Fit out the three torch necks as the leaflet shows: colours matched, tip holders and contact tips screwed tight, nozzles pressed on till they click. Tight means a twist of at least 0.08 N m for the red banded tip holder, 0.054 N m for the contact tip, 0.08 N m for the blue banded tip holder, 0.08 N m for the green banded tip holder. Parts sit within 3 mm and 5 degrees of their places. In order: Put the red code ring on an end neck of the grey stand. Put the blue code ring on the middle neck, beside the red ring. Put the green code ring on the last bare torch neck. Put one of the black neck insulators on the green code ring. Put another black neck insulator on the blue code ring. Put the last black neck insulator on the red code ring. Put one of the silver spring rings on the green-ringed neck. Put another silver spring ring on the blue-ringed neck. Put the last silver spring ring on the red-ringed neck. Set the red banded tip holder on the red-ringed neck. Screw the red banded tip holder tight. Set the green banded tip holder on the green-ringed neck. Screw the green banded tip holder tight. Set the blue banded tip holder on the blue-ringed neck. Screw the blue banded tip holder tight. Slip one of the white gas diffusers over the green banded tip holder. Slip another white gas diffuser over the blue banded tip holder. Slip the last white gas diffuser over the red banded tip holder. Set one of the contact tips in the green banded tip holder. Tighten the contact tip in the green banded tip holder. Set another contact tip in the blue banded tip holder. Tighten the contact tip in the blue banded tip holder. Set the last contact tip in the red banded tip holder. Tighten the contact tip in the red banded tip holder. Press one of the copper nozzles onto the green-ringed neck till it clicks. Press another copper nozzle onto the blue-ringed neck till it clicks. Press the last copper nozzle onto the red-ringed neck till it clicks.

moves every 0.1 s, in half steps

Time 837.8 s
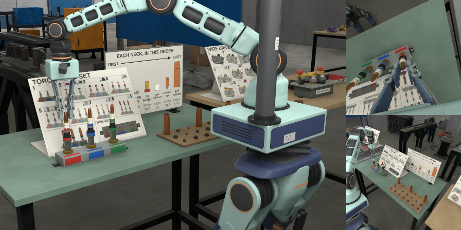C516 R412600609499600500420500440020e496506595

R501500502500398500500
R501500502500396500500
R500500500500398500500
R499502498500396500500
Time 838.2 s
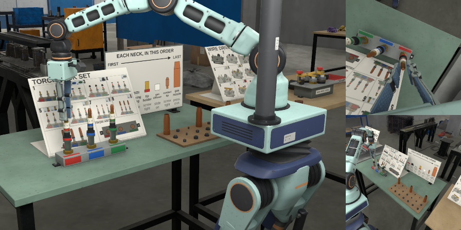C516 R412600609499600500485500401020e496506600

R500500500500398500500
R502500501500398500500
R501500502502398499500
R500500500502396499500
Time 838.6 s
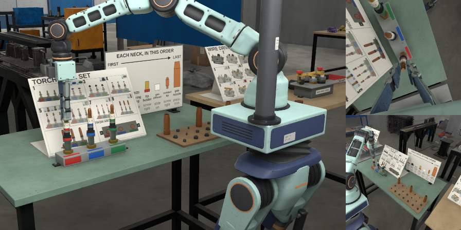C516 R413600609499600500558500418020e497507604

R500500500500398500500
R500500500500396500500
R501502502500400500500
R500502500499400498500
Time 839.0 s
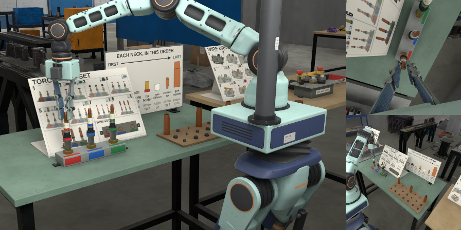C516 R412600609499600500598501483020e498508607

R500500500500400500500
R500500500500398500500
R502500499500398500500
R500502500500400500500
